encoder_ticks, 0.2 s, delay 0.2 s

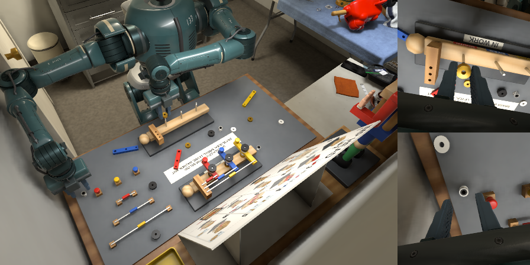R joints 117 91 -119 95 89 -87 5, 370 -533 920, 1 0 -100, 0 100 0, 36. L joints 100 -16 -87 85 -81 91 -79, 299 -171 990, 1 1 -100, 1 100 1, 21. Torso joints 366. Base. Camera 857 -430 1699, -48 36 -80, 58 82 2
3378,3078,695,3134,3066,1053,2102,36,3181,1868,1054,3021,1126,3086,1148,21,366,0,0,2048

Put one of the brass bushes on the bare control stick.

3378,3078,695,3134,3066,1053,2102,36,3170,1868,1041,3025,1116,3075,1150,0,366,0,0,2048
